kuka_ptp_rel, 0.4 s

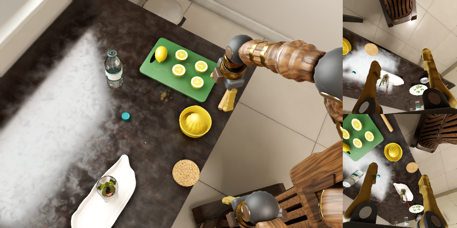R joints 147 -9 -51 132 -131 43 96, 282 -422 337, 0 1 -100, 0 100 1, 100. L joints 109 2 72 102 105 71 -86, 359 -62 290, 0 0 -100, 0 100 0, 100. Torso joints 491. Camera 643 -19 1222, -20 -37 -91, -96 27 10

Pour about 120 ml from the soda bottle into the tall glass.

R: PTP_REL {A1 0.80, A2 -1.22, A3 -0.91, A4 -0.41, A5 -1.43, A6 1.86, A7 1.19}
L: PTP_REL {A1 0.90, A2 0.17, A3 0.79, A4 -0.20, A5 1.09, A6 0.80, A7 -0.45}
SET_torso({t1 -26.6})
